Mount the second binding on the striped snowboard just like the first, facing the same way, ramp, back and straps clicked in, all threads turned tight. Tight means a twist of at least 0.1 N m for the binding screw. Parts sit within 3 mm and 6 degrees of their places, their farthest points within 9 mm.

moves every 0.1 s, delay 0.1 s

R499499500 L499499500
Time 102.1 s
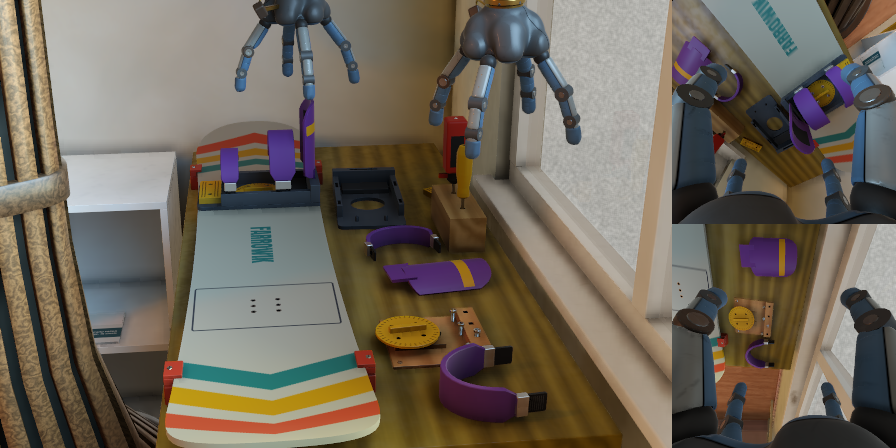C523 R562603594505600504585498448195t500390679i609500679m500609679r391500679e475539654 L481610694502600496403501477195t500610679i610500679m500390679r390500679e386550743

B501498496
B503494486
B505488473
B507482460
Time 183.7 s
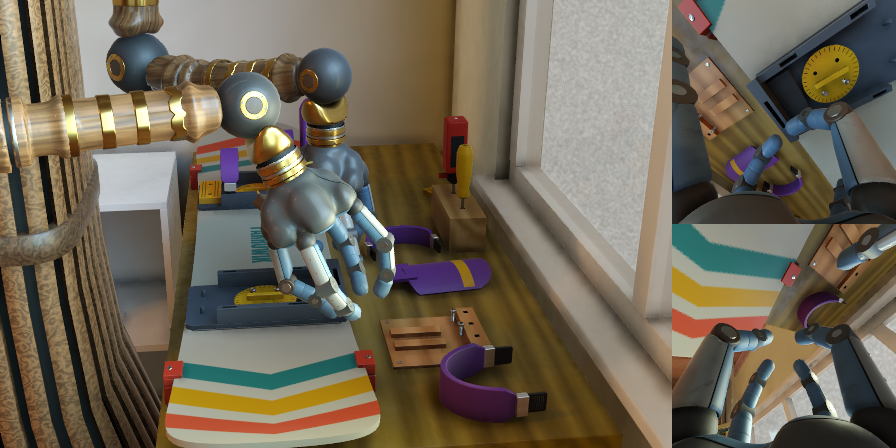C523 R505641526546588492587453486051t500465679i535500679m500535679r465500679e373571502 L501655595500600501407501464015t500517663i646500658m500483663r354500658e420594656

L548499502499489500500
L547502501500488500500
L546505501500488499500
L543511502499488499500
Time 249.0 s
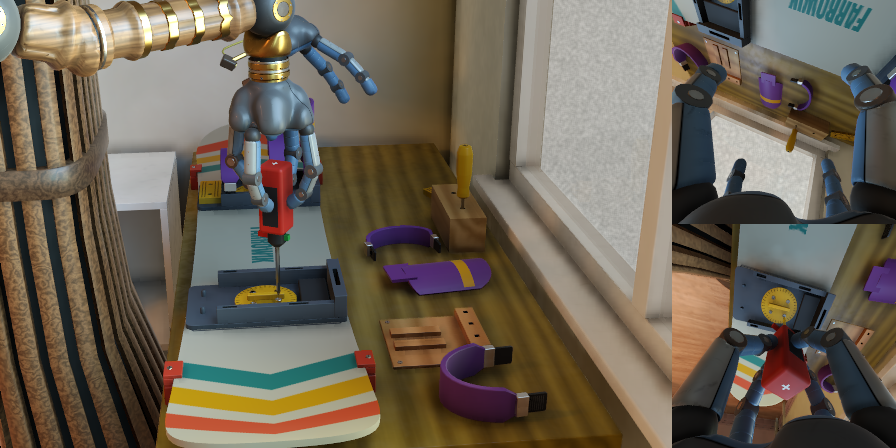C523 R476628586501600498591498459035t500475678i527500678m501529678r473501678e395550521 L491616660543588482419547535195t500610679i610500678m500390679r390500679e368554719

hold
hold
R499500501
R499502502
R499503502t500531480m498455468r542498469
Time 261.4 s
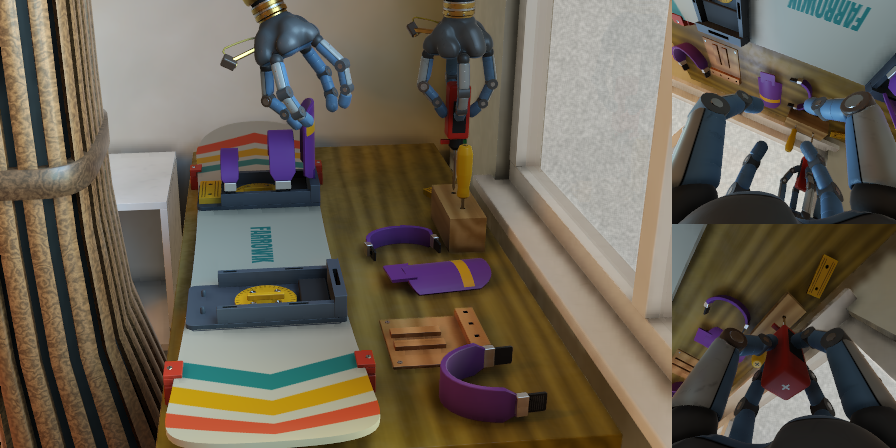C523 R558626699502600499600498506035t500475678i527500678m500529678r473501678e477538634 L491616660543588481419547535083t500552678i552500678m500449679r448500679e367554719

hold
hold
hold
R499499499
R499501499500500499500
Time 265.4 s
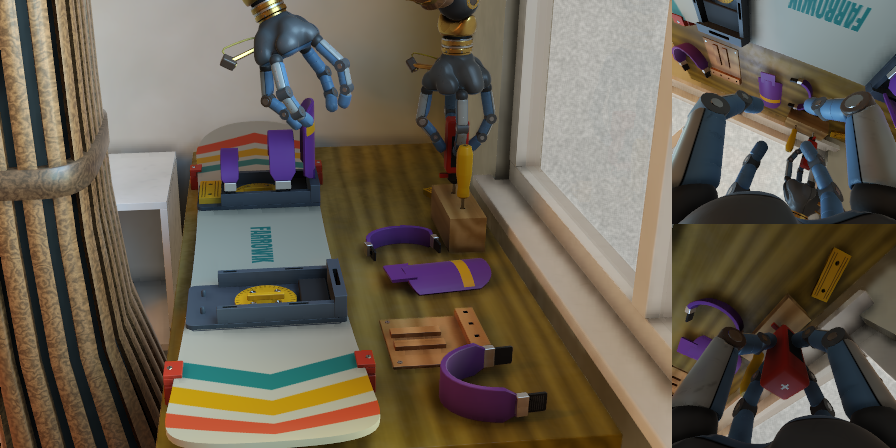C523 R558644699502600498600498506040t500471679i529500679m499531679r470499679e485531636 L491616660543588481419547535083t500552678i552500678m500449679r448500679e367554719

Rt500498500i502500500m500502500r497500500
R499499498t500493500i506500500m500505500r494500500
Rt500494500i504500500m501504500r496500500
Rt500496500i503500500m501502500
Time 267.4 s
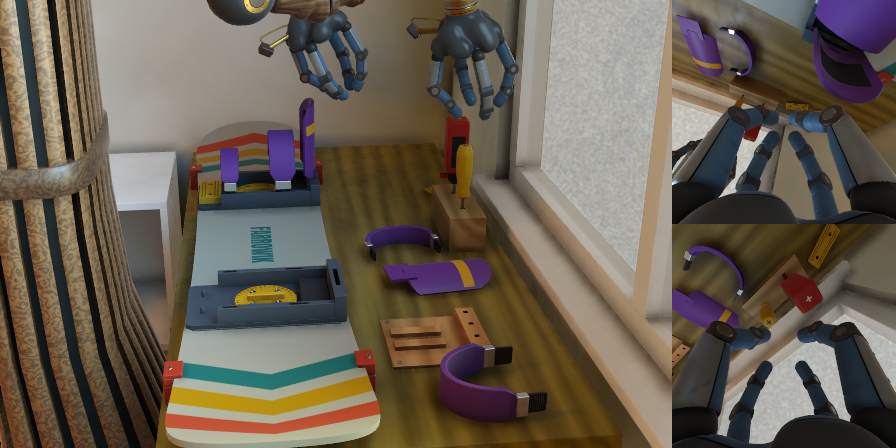C523 R567618673527596513594471519060t500460679i540500679m500540679r460500679e460559608 L507618710542591504413539531027t500524679i524500679m500477679r477500679e375557722

R511501447504494487500 L534522525500498508500
R505501447503495489500 L535529522499499508500
R499501447501496491500 L535533519500500508500
R494501449500497494500 L533532516500500508500
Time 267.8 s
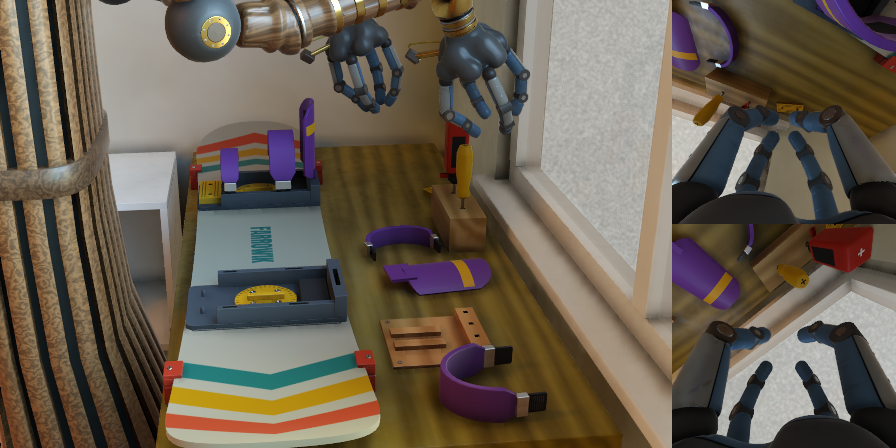C523 R569618650541589519586456525060t500460679i540500679m500540679r460500679e448566589 L523631720530595503409528530028t500524679i524500679m500476679r476500679e398566712

R490501452499498496500 L531531514500499508500e557510476
R489500455498498496500 L528529514500499507500
R489500458498498497500 L526527512500500506500
R489500460498499498500 L525526513500500506500
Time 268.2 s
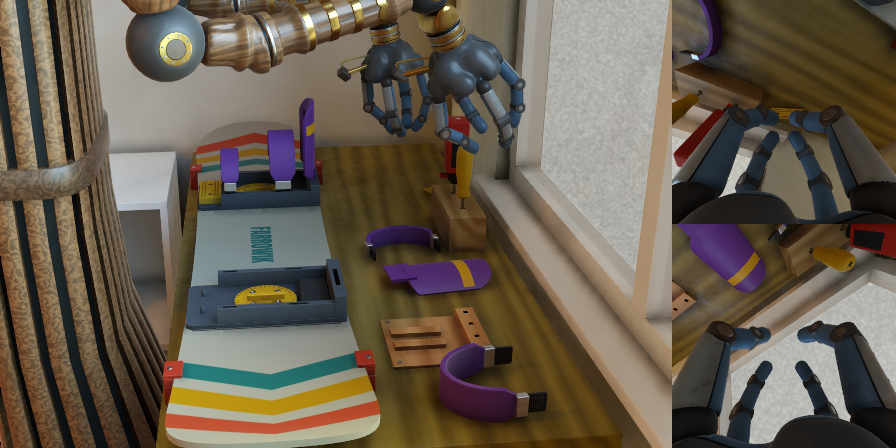C523 R563618631545588518582452529060t500460679i540500679m500540679r460500679e437569576 L536645725519598501406518529028t500524679i524500679m500476679r476500679e423569699

R489500460498499498500 L526526513501500507500
R489500460498499497500 L526526513501500507500
R489500460497499497500 L526526513501500506500
R488500458497499497500e481498473 L524527514501500506500
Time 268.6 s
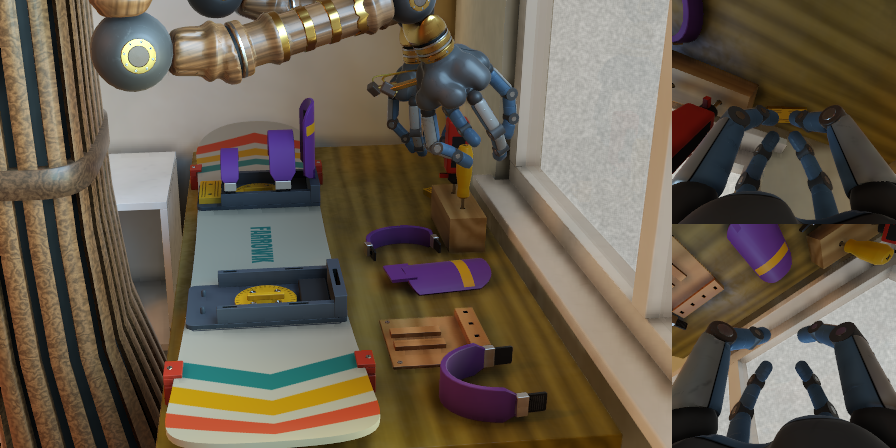C523 R557618611548586516580450533060t500460679i540500679m500540679r460500679e427569565 L550659730507600499405507530028t500524679i524500679m500476679r476500679e451564687

R487500455498498497500 L523528514501500506500
R486500452497498497500 L519527512502500504500
R486500449497498497500 L514523510502500503500
R485500448497498497500 L507517507
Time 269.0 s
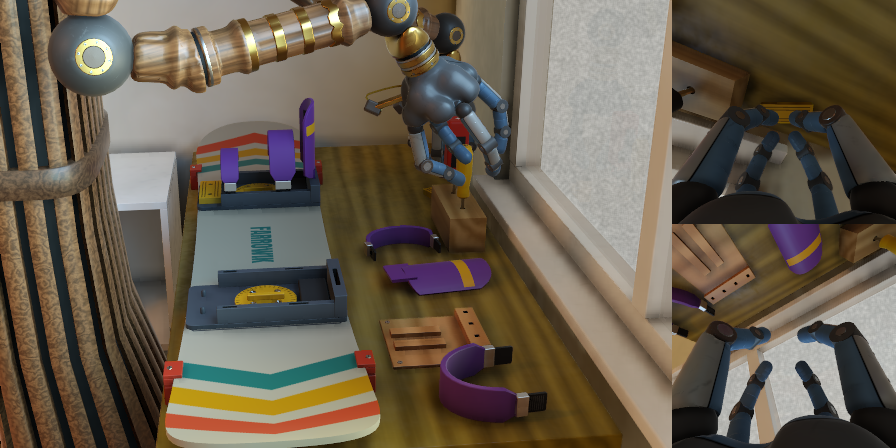C523 R551619589551585513576448538060t500460679i540500679m500540679r460500679e416566552 L558670734500600498405500530028t500524679i524500679m500476679r476500679e473554691

R483502449497499497500 L502510504
R481504451495499498500e476489473
R478507453494499499500
R475511457493500500500 L499500500
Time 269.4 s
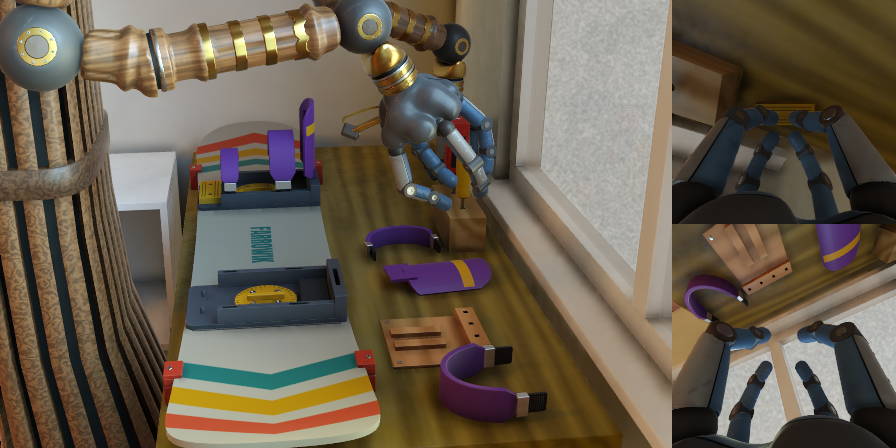C523 R543620570553584509574449543060t500460679i540500679m500540679r460500679e403561540 L558672734500600500405500530028t500524679i524500679m500476679r476500679e476552693

R471514459491500502500
R469516461490500503500
R468517461489500503500 L499499501
R468517462489500504500
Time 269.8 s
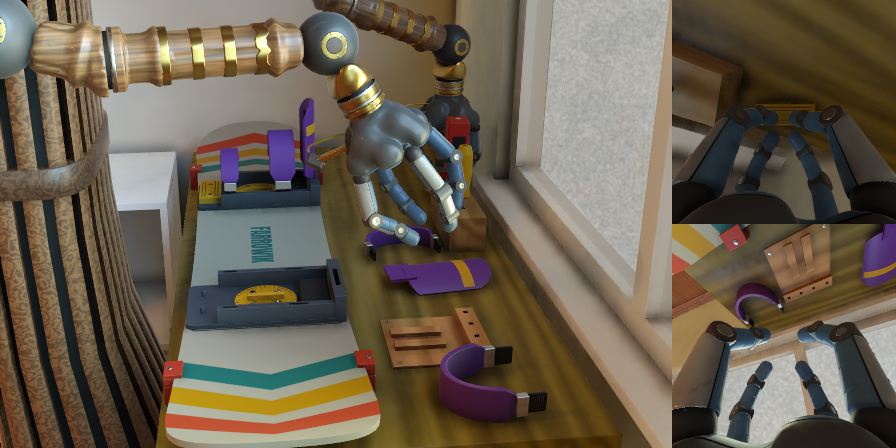C523 R529628552549587496576459549060t500460679i540500679m500540679r460500679e392555533 L558673734500600500405500530028t500524679i524500679m500476679r476500679e476552693

R468517462490500504500e483487485
R467518462490500504500e483486485
R468517462490500504500
R472515467491500503500
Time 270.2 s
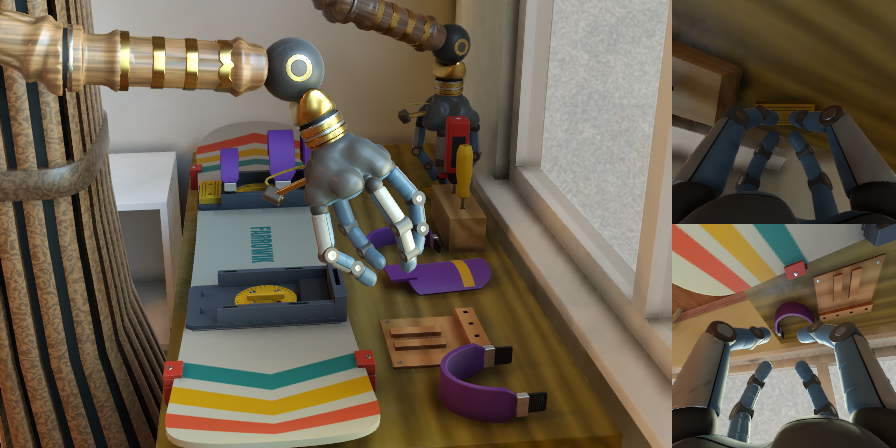C523 R512637533543588482579473555060t500460679i540500679m500540679r460500679e383549527 L558673734500600500405500530028t500524679i524500679m500476679r476500679e476552693

R476513473492500503500
R482509481494500503500
R489505487496500502500
R494502494
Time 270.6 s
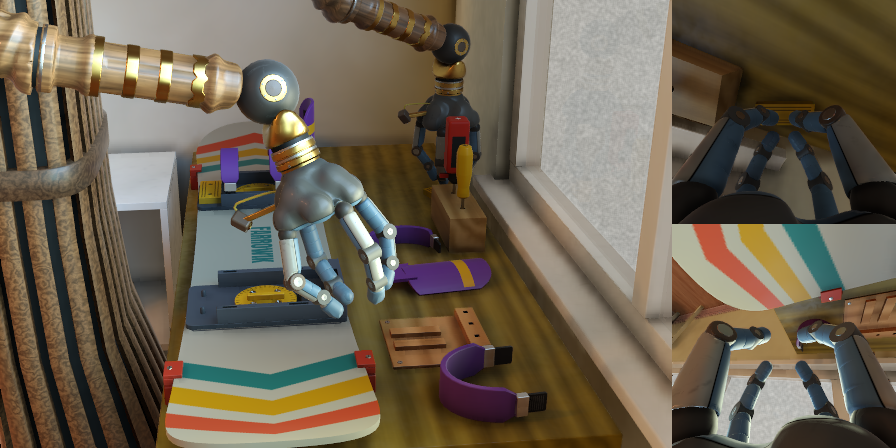C523 R505640526540588476579480558060t500460679i540500679m500540679r460500679e379546526 L558673734500600500405500530028t500524679i524500679m500476679r476500679e476552693

R498500499499500500500
hold
hold
hold
hold
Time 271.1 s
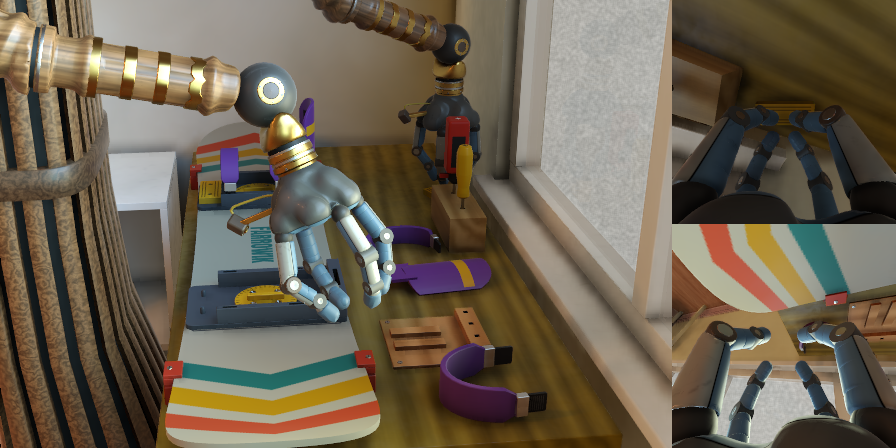C523 R505641526540588475579480558060t500460679i540500679m500540679r460500679e379546526 L558673734500600500405500530028t500524679i524500679m500476679r476500679e476552693

R499499501
R499499502 L498500502
hold
L499499501
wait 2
L499504500
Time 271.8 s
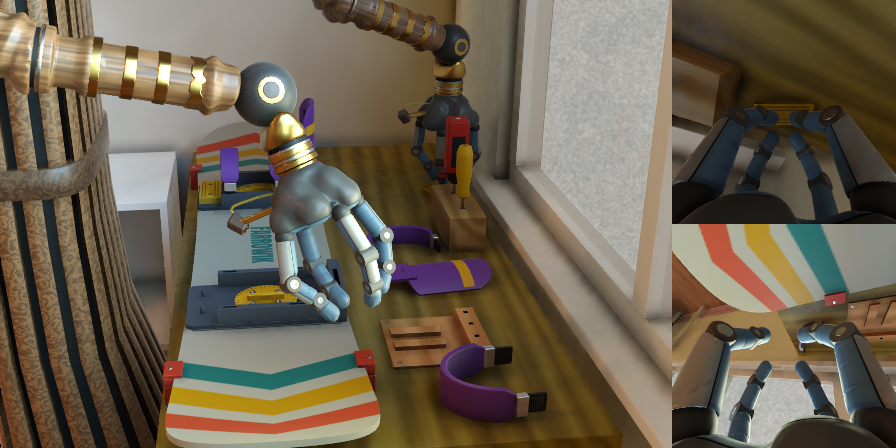C523 R505640526540588475579480558060t500460679i540500679m500540679r460500679e379546526 L558673735500600500405500530028t500524679i524500679m500476679r476500679e476552693

L499508500
L499512501
L499514501
L499512501
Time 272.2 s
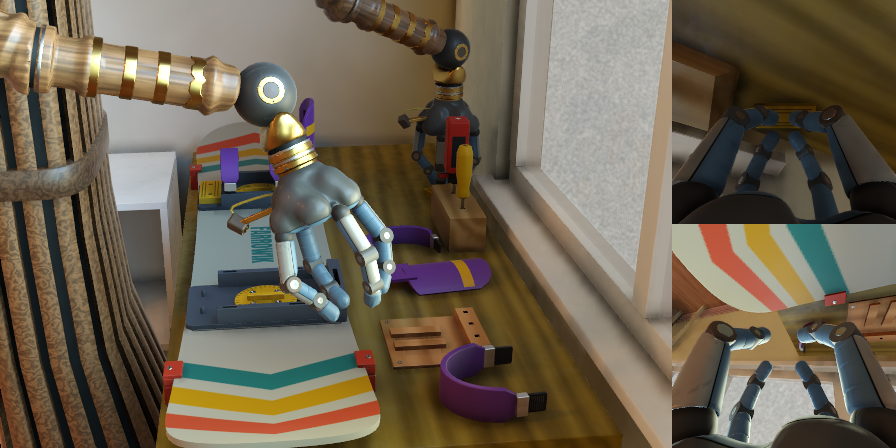C523 R505640526540588475579480558060t500460679i540500679m500540679r460500679e379546526 L558677735500600500405500530028t500524679i524500679m500476679r476500679e479550697

L498508500500500500500
L494504501
L489502502
L482502504
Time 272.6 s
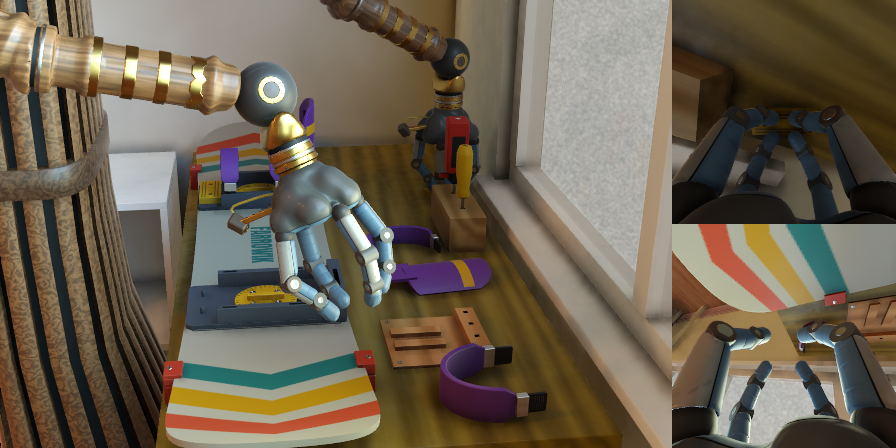C523 R505640526540588475579480558060t500460679i540500679m500540679r460500679e379546526 L557680735500600500405500530027t500523678i524500679m500476679r477499679e479550698

L478502505
L481502505
L487502503r499501500
L493502502
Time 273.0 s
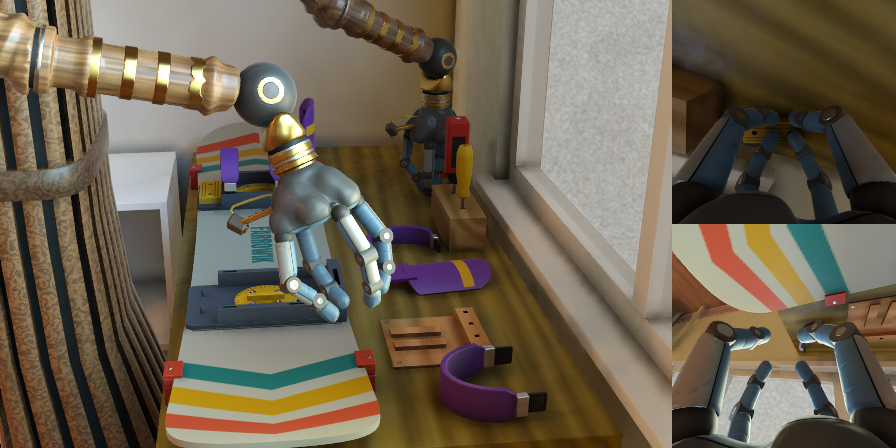C523 R505640526540588475579480558060t500460679i540500679m500540679r460500679e379546526 L550680737501600500405501530028t500523679i524500679m500476679r477499679e472555695

L496502501r498502500
hold
Lm499501500r498501501
Lt500504500i503500500m499498500r496500500
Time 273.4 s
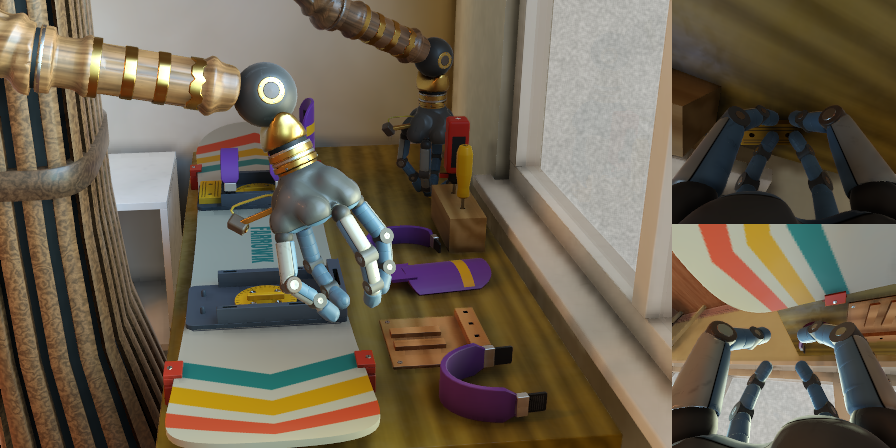C523 R505641526540588475579480558060t500460679i540500679m500540679r460500679e379546526 L550680738501600500405501530028t500523679i524500679m500476679r476501678e472555695

L496500500t500509500i509500500m499491500r490499500
L497498501500501501500t500514500i514500500m499483500r482499500
L499496501500504501500t500516500i517500500m500476500r482499500
L500494501500507500500t500517500i518500500m500479500r483500500
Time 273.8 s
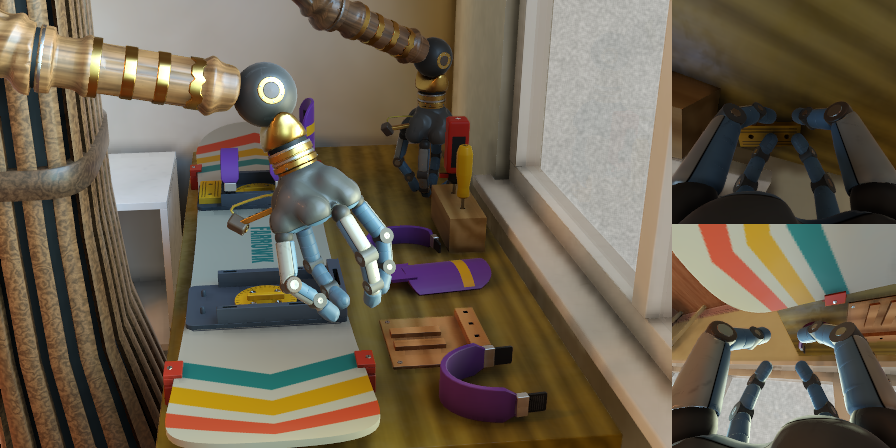C523 R505640526540588475579480558060t500460679i540500679m500540679r460500679e379546526 L549680738500600500405500532057t500538679i536500678m499461678r461500678e471555695

L499496501500511500500t500514500i515500500r487500500
L499498501500515500500m500495500
L501498502500517500500
L501499503500517500500
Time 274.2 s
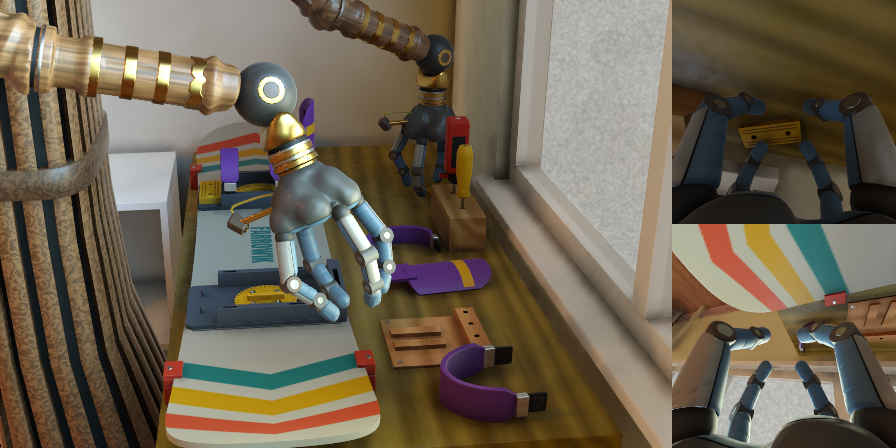C523 R505640526540588475579480558060t500460679i540500679m500540679r460500679e379546526 L550679738500600500413500549083t500551679i550500678m500448678r449500678e471555696

L501499502500517500500e505497502
L501499502500517500500
L501499502500517500500
L500500502500517500500
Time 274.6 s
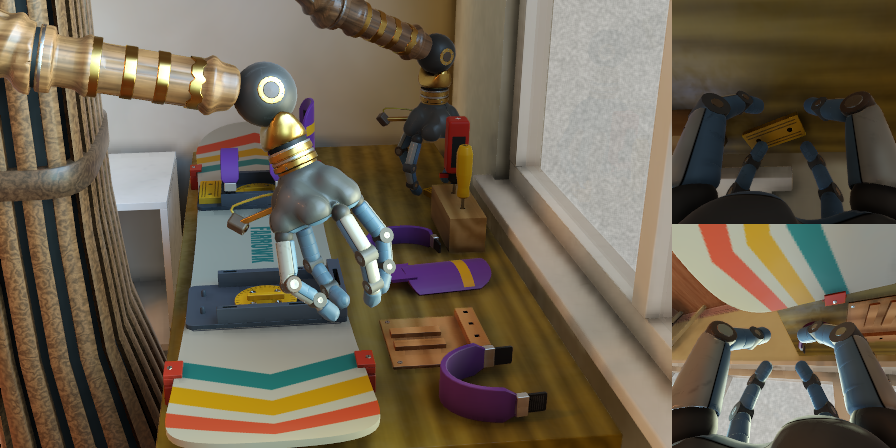C523 R505640526540588475579480558060t500460679i540500679m500540679r460500679e379546526 L551678739499600500431500573084t500552679i551500678m500448678r448500678e472555697

L500499502500517500500
L500499502500517500500
L500499502500517499500
L500499502500517499500
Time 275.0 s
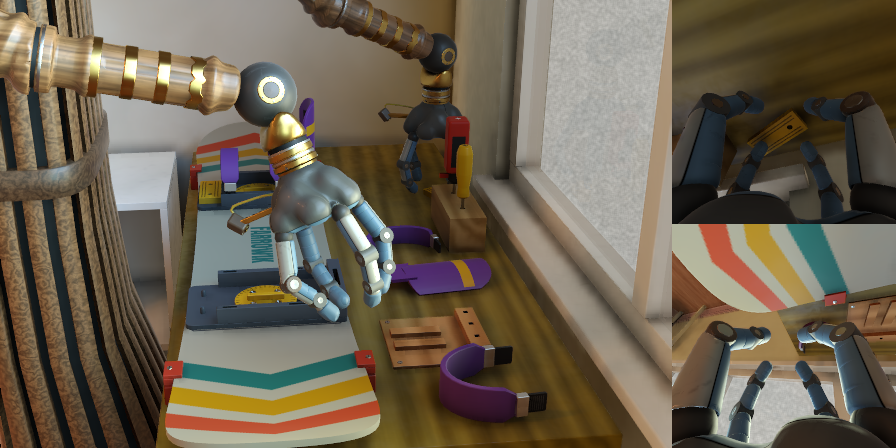C523 R505640526540588475579480558060t500460679i540500679m500540679r460500679e379546526 L551678740500600500453500588084t500552679i551500678m500448678r448500678e472555698

L500499503500517500500
L501500502500517500500
L501499502500517500500
L500499502500517500500
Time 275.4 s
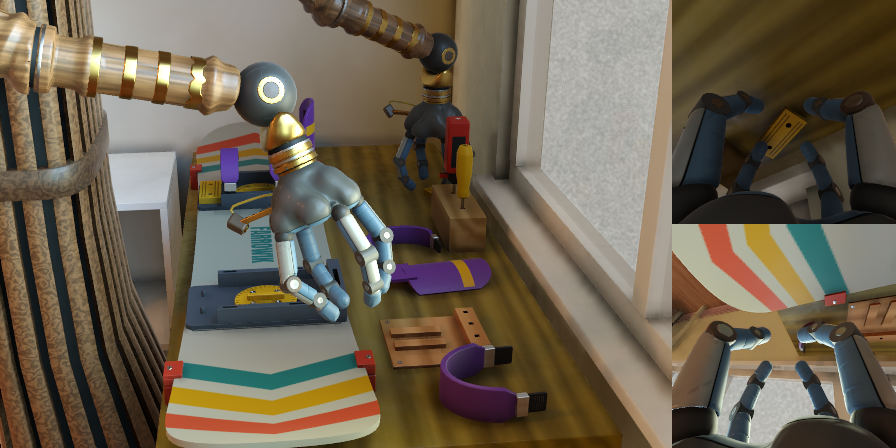C523 R505640526540588475579480558060t500460679i540500679m500540679r460500679e379546526 L552678741500600500475500597084t500552679i551500678m500448678r448500678e473554700

L500499502499517500500
L500499502499517500500
L501499502500517500500
L501499502500516499500
